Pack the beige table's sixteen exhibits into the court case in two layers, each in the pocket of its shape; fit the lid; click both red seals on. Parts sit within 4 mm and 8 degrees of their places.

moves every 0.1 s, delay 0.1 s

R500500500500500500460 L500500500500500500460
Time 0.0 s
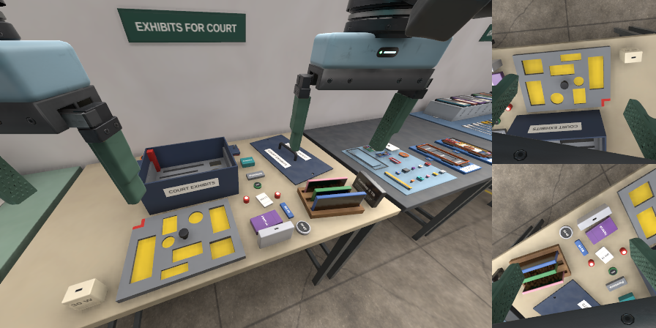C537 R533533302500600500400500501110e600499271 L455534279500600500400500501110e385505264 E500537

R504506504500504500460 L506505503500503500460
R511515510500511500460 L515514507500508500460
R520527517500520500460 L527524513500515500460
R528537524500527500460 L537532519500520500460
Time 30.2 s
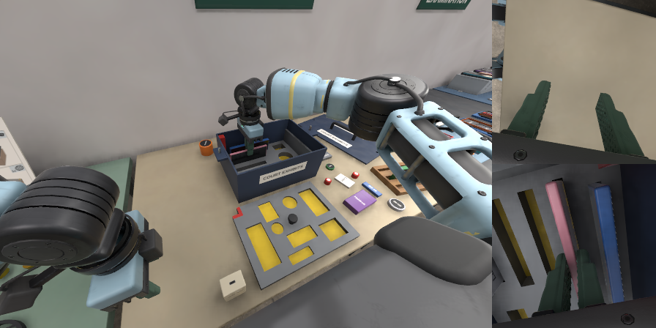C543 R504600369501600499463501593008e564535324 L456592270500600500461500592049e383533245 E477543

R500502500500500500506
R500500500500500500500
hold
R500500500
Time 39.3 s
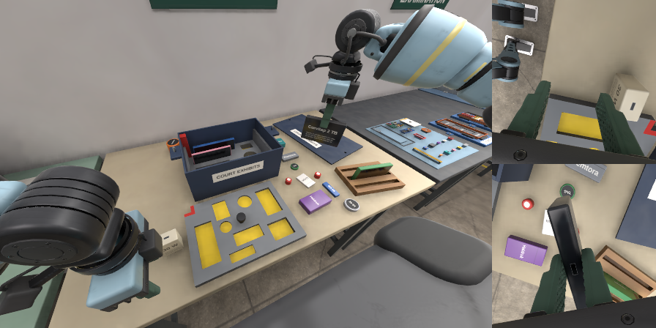C543 R556563359501600500548500588018e611525306 L456592270500600500461500592049e383533245 E477543

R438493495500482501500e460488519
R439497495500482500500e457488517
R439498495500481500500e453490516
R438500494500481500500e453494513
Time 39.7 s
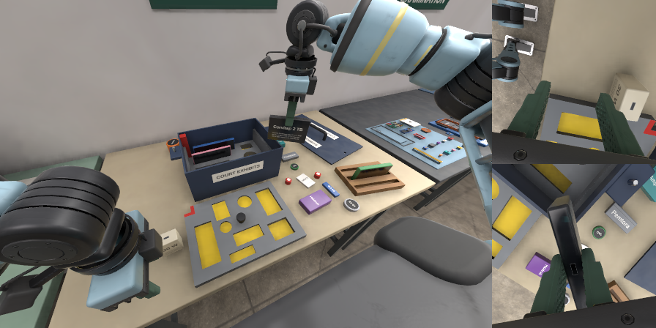C543 R529561357501600500521500598018e593520314 L456592270500600500461500592049e383533245 E477543

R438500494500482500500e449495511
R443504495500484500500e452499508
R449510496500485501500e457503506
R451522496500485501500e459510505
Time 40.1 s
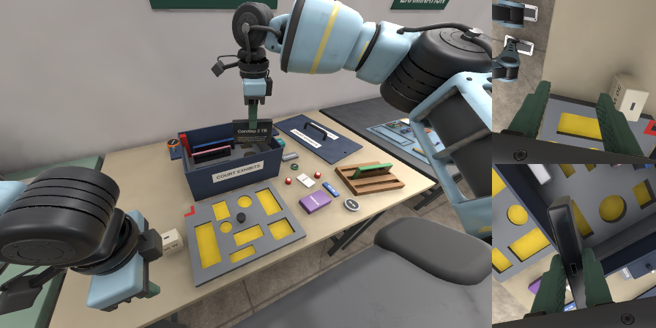C543 R503563355501600499495501600018e572518319 L456592270500600500461500592049e383533245 E477543

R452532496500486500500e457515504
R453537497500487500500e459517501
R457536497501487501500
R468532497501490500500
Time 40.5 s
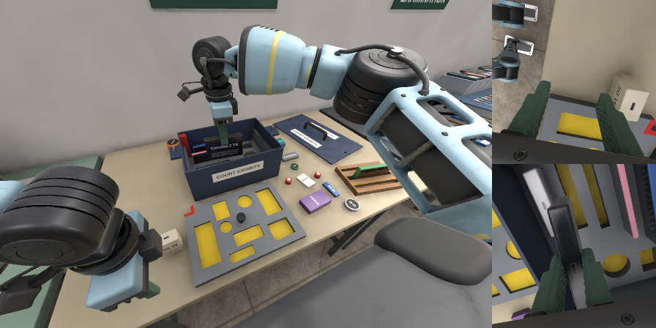C543 R482576353501600499473501596018e553524321 L456592269500600500461500592049e383533245 E477543

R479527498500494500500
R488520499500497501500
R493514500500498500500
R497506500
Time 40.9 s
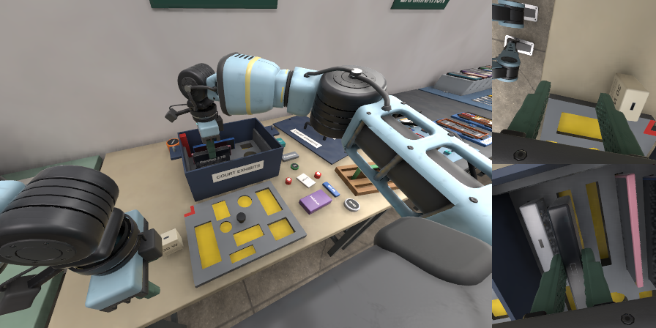C543 R473587352501600499465501594018e542531320 L456591269500600500461500592049e383533245 E477543

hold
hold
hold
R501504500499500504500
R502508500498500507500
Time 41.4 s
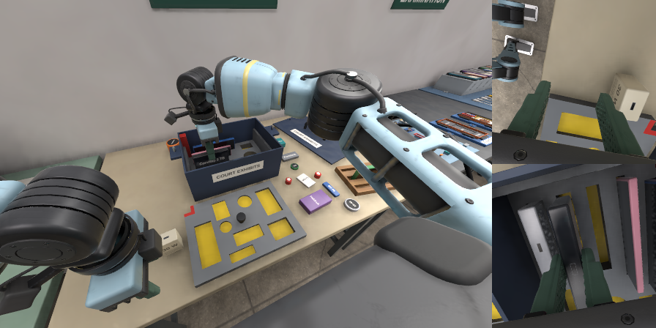C543 R472589352501600499464501593018e541532320 L456591269500600500461500592049e383533245 E477543

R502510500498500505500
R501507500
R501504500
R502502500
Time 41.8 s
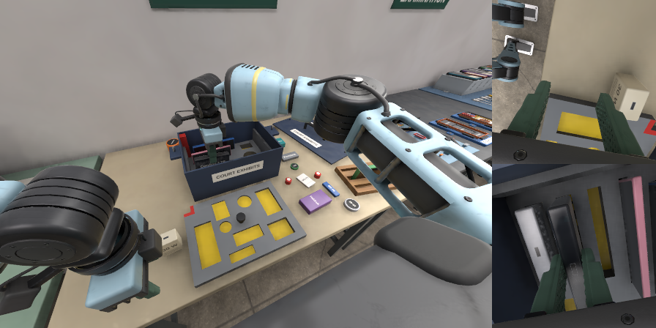C543 R473592352494600497464501593018e545534322 L456591269500600500461500592049e383533245 E477543

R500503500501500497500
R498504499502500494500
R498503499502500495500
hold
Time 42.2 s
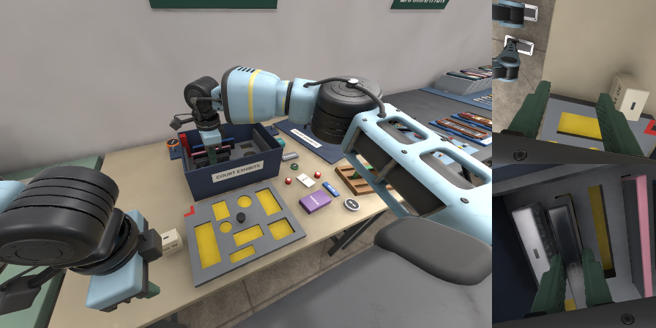C543 R473594352499600499464501593018e543534321 L456591269500600500461500592049e383533245 E477543

hold
R500502500 L498500513500499500500
R499506500 L495500527500498500500
R499509500 L492500538500497500500
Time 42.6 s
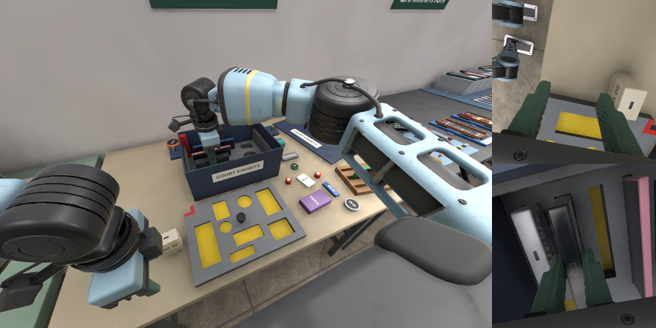C543 R473595352500600499464501593018e542535321 L455591272500600500460500592049e383533246 E477543

R500507500 L491500542500496500500
R500505500 L494499534500497500500e509499509
R500504500500500500510 L496499522501498500500e507497506
R500502499500500500505 L498500510501499500500
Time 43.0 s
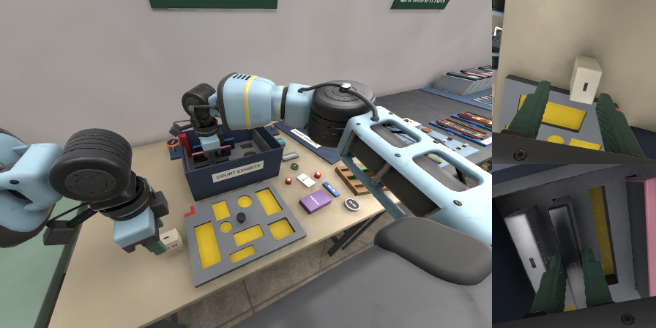C543 R473598352500600499464501593018e542536321 L452592288500600499456501590049e386535249 E477543

hold
L500500500
hold
hold
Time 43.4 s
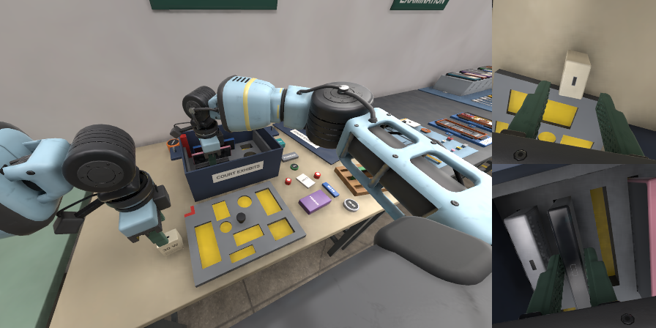C543 R472599352500600499464501593023e542537321 L451592291500600500455500589049e387535250 E477543

R500498500
R500488500
R500476500
R501465500
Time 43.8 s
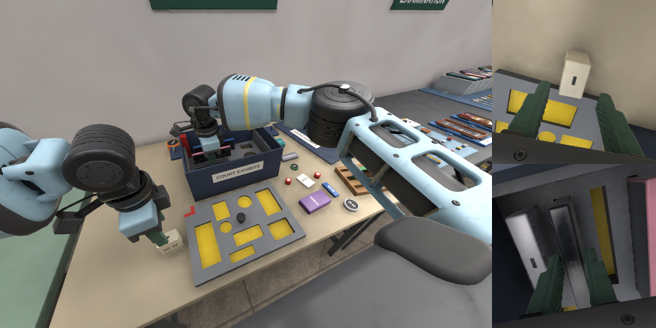C543 R472597352500600499464501593023e542536321 L451592291500600500455500589049e387535250 E477543

R501458500500499500540
R500463500500495500540
R500474499500490500540
R501485500500482500540
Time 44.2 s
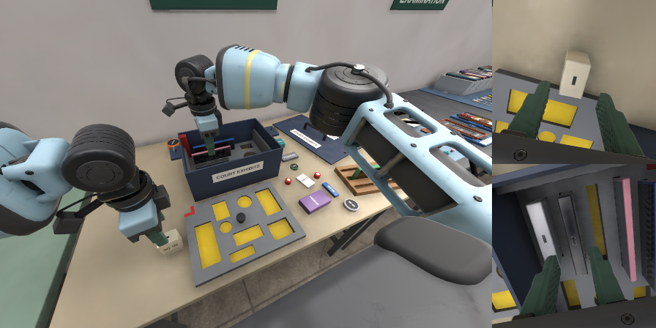C543 R473581352500600499461501592038e542528320 L451592291500600500455500589049e387535250 E477543

R502493500500474500540
R503496499500465500537
R503497499500458500500
R503497499500455500500
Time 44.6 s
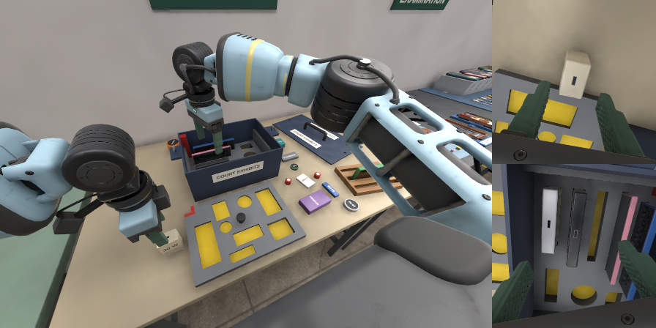C543 R473576352500600499429501571096e543527320 L451592291500600500455500589049e387535250 E477543

R503498499500456500500
R502498499501460500500
R502498499500466499500e502497500
R502499499500476499500
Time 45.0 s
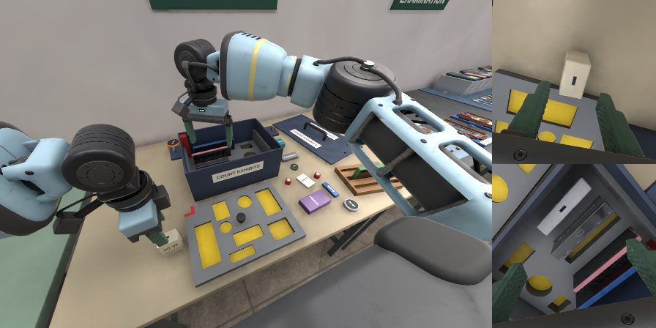C543 R475575352500600500401500513104e544528320 L451592291500600500455500589049e387535250 E477543

R501499499500485500500
R501501500500493500500
hold
hold
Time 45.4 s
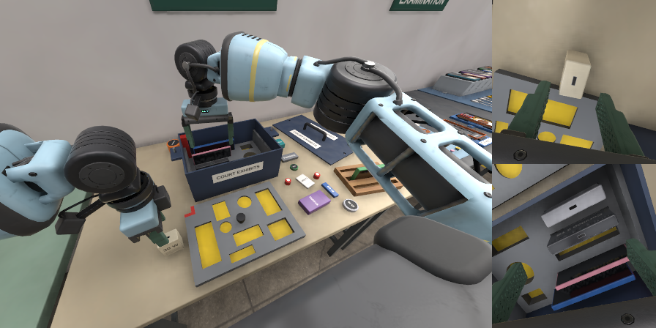C543 R475576352501600500401501487104e544528321 L451593291500600500455500589049e387535250 E477543

hold
L500510500
L500520500
L499524500
L499522500
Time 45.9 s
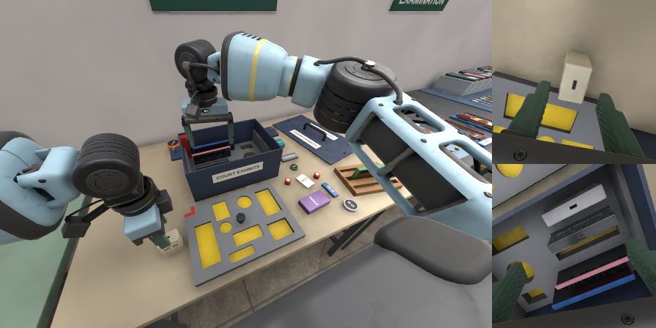C543 R475576352501600500401501487104e544528321 L451597291500600500455500589049e387538250 E477543

L500516500
L500511500
hold
hold
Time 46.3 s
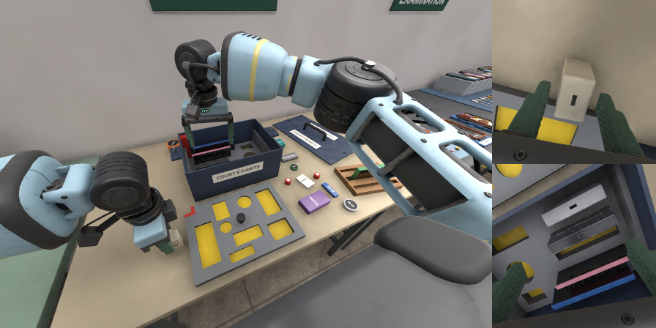C543 R475576352501600500401501487104e544528321 L451605291500600500455500589049e387542250 E477543

L500500500500500500472
hold
hold
hold
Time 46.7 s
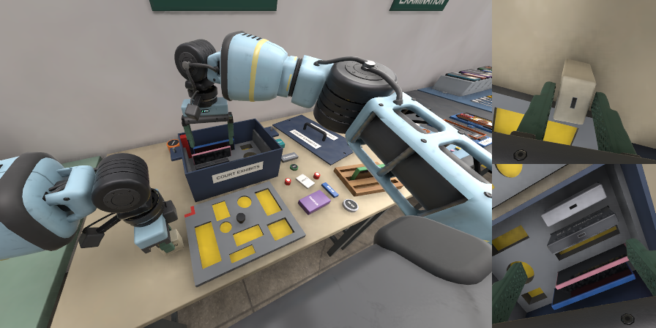C543 R475576352501600500401501487104e544528321 L451605291500600500455500589032e387542250 E477543

hold
hold
R509498504 L501491500
R519496508 L501481502
R530494513 L503472507
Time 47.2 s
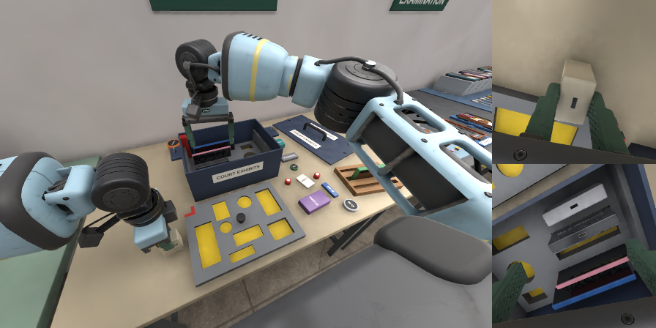C543 R477575352501600500401501487104e546528321 L451604291500600500455500589030e387542250 E477543

R536493515 L506466512500501500500
R536493516 L510461524500502500500e517478513
R532494514 L514458535500503500500e526476519
R523495509e516497500 L516457540500503500500e531478522
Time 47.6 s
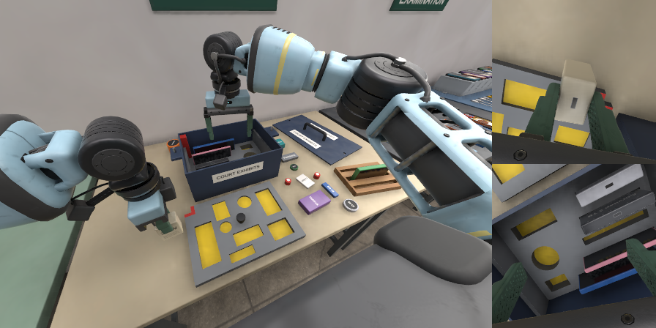C543 R491572358501600500401501487104e558527322 L454589297500600500457500590030e391534253 E477543

R513496506e509495499 L516457541500502500500e535479520
R505499502 L514462537500502500500
L512469532501502500500
R500500500 L509479523
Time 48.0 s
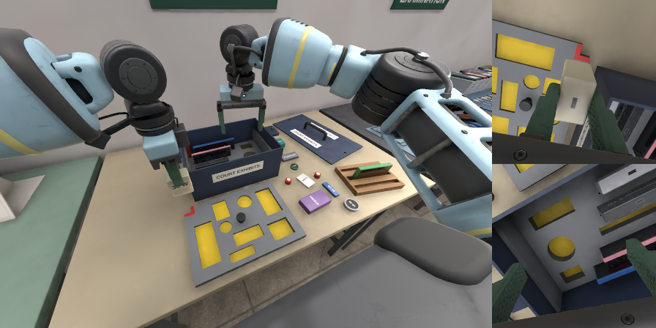C543 R498570361500600500401500487104e563526322 L460570314500600499460501592030e406524262 E477543

L506487514501501500500
L502494507
hold
hold
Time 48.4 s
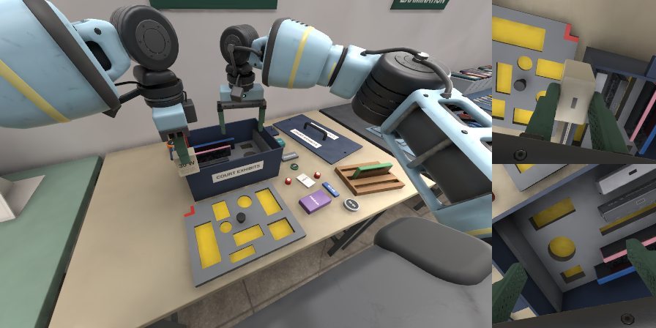C543 R498570361501600500401501487104e563526322 L463563321500600500462500592030e414522265 E477543

hold
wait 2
B502498500
B506493500
B510488499
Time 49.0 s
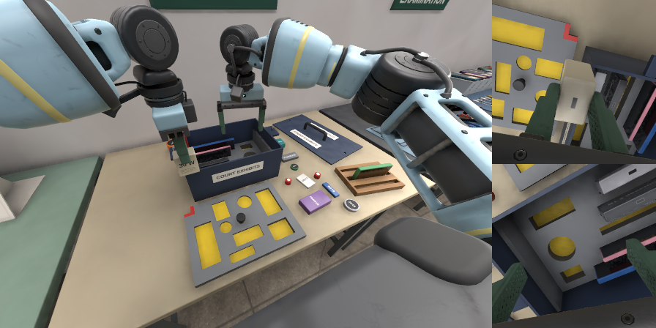C543 R498570361501600500401501487104e563526322 L463563322500600500462500592030e414522265 E477543

B514483499
B518479499
B521475498
B523471498
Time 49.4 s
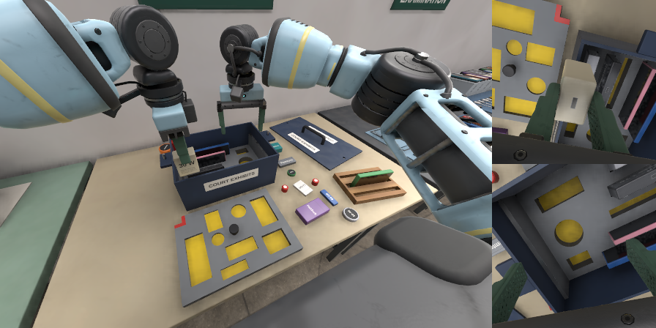C543 R498570361501600500401501487104e562526321 L463563322500600500462500592030e413522263 E477543

B526468498
B528467498
B529465498
B529464498
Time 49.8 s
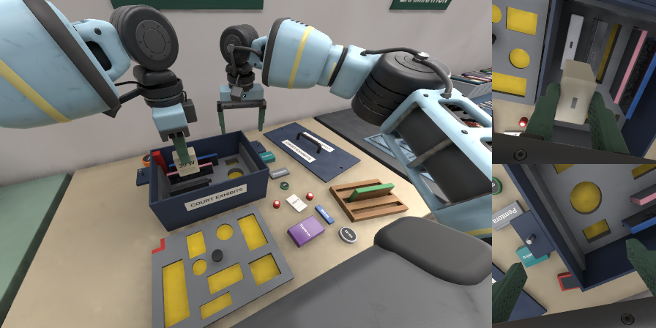C543 R498570361501600500401501487104e562526320 L463563321500600500462500592030e412522263 E477543

B530464498
B530464498
B528465498
B527467498
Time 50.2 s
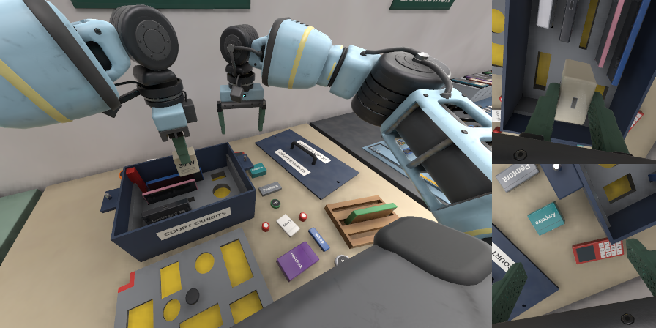C543 R498570361501600500401501487104e562525320 L463563321500600500462500592030e412522262 E477543

B525470498
B523472498
B520476498
B517480499
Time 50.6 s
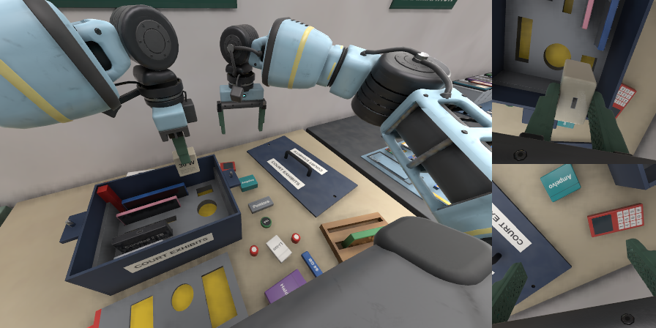C543 R498570361501600500401501487104e562525320 L463563321500600500462500592030e413522263 E477543

B513484499
B509489499
B505494500
hold
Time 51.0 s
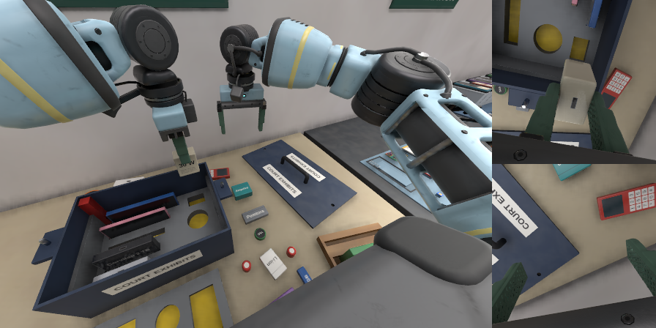C543 R498570361501600500401501487104e562525321 L463563321500600500462500592030e413522264 E477543

hold
hold
hold
hold
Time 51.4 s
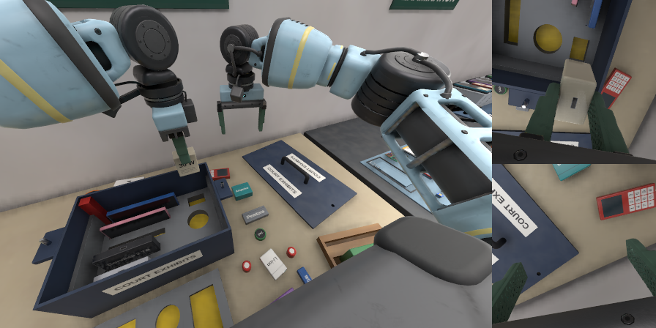C543 R498570361501600500401501487104e563526322 L463563322500600500462500592030e414522265 E477543

L498514501
L496529501
L494541502500499500500
L495547502e492521501
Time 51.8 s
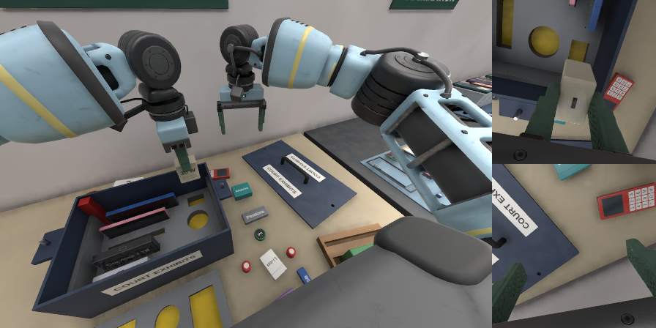C543 R498570361501600500401501487104e563526322 L462572322500600500461500592030e412525265 E477543

L497544501
L498534501
L500525500
L500516500
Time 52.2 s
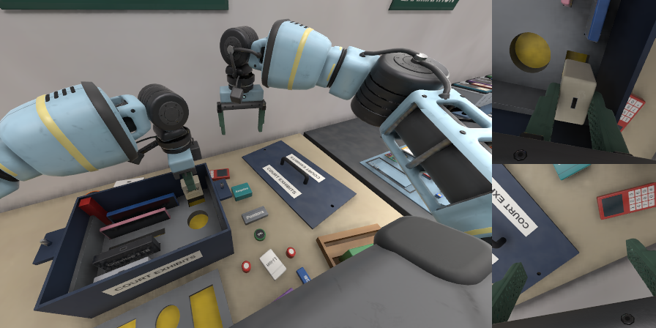C543 R498571361501600500401501487104e563526322 L460590322500600500461500592030e409535266 E477543

L500508500
hold
hold
L499505500
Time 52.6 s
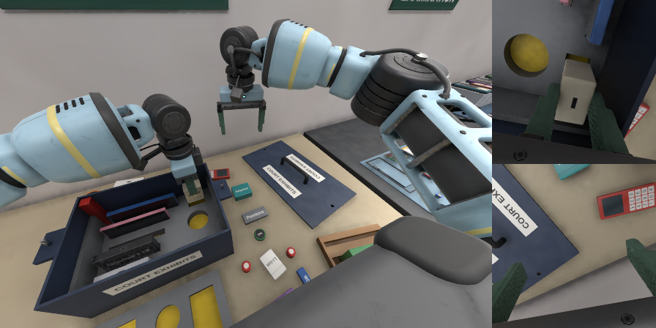C543 R498571361501600500401501487104e563526322 L461593323500600500461500592030e409538266 E477543

L499510500
L499510500
L500506501
L500505500
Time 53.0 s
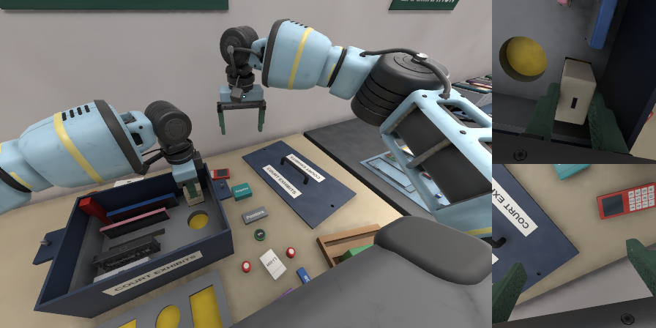C543 R498571361501600500401501487104e563526322 L460597322500600500461500592030e409539266 E477543

L500506500
L500504500
hold
hold
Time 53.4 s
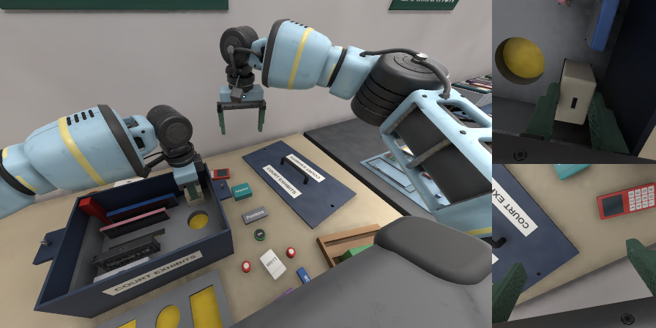C543 R498571361501600500401501487104e563526322 L460599323500600500461500592030e409541266 E477543

L500503500
L500506500
L500508500
L500507500
L500506500
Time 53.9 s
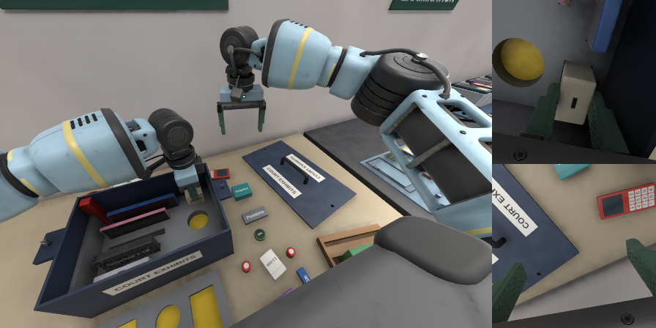C543 R498571361501600500401501487104e563526322 L460601323500600500461500592030e409542266 E477543

L500504500500500500510
L500502500500500500506
hold
hold
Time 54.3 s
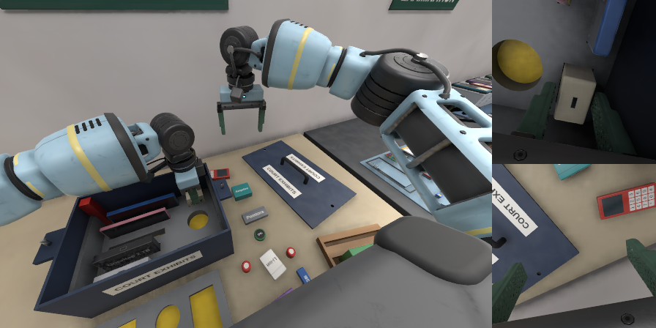C543 R498571361501600500401501487104e563526322 L460603323500600500461500592039e409543266 E477543

hold
hold
L500498500
L500489500
L500476500e501483500
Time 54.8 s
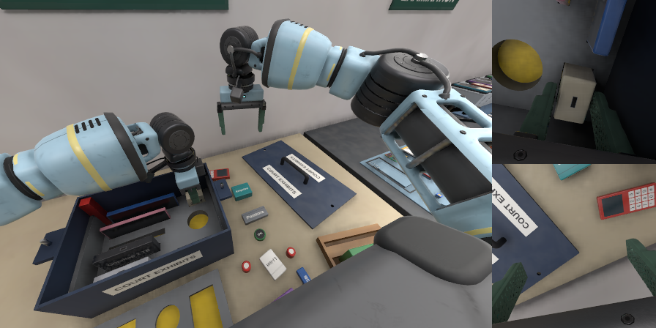C543 R498571361501600500401501487104e563526322 L460602323500600500461500592036e409543266 E477543

L500463500
L500454499
L497458500
L492467502499501500508
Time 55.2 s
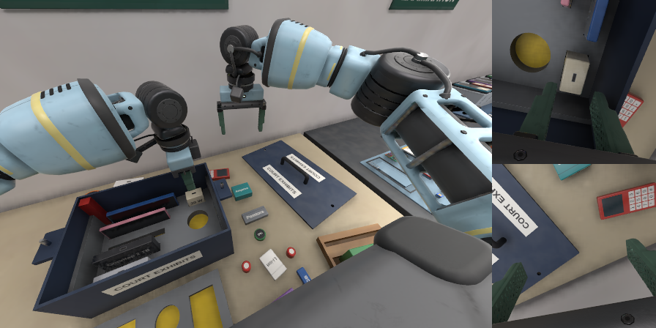C543 R498570361501600500401501487104e563526322 L460585323500600500461500592036e409534266 E477543

L482480505499502501500
L470490507500503500500
L456496510500504500500e483498490
L446500513500505500500e482501489
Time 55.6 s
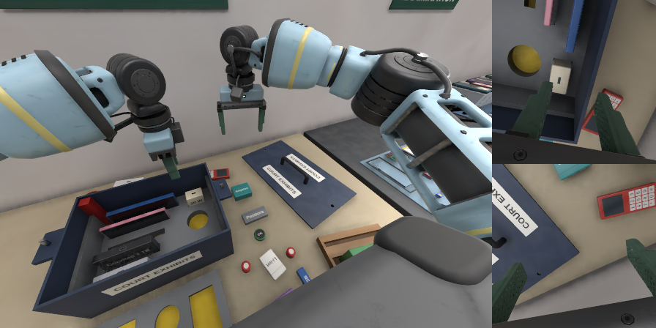C543 R498570361501600500401501487104e563526322 L450577325500600499464501593044e407530264 E477543

L443501514500506500500e483504489
L444505513500506500500e486504491
L448515512500505501500
L452524511500505501500
